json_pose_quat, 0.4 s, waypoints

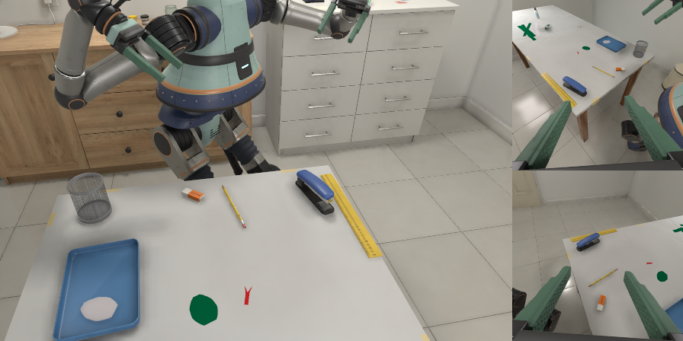R 200 -374 329, 76 24 -60, 33 -94 4, 80. L 409 68 337, 0 -84 -55, -99 -8 13, 80. Camera 837 -943 657, -46 66 -60, 82 57 0
{"right": {"position": [0.200, -0.374, 0.329], "rotation": [0.057, -0.881, -0.156, -0.443], "gripper": 0.080}, "left": {"position": [0.409, 0.068, 0.337], "rotation": [0.360, 0.667, -0.574, 0.309], "gripper": 0.080}}

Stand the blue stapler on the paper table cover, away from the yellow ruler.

{"right": {"position": [0.354, -0.367, 0.327], "rotation": [0.035, -0.885, -0.079, -0.457]}, "left": {"position": [0.410, 0.068, 0.337]}}
